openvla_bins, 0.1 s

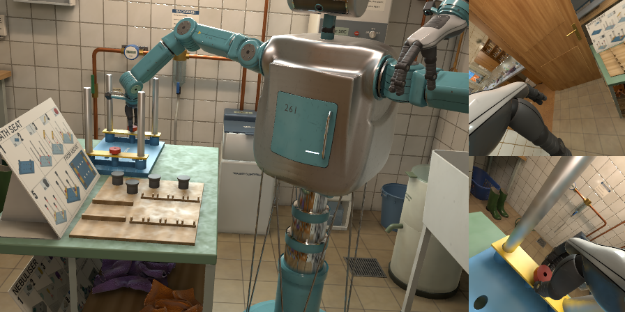R -411 -117 1845, -6 94 33, -5 -33 94, 30, tips 15 25 124, 21 70 125, 4 70 125. L 348 -136 888, -8 94 32, 81 -13 57, 96, tips 15 12 123, 21 -106 124, 4 -106 125. Base. Camera 610, 8 -94 -33

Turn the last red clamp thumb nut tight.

129 128 127 129 160 154 41 128 128 128 128 128 128 128 128 128 128 128 128 128 128 128 255 128 128 128 128 128 128 128 128 128 128 128 128
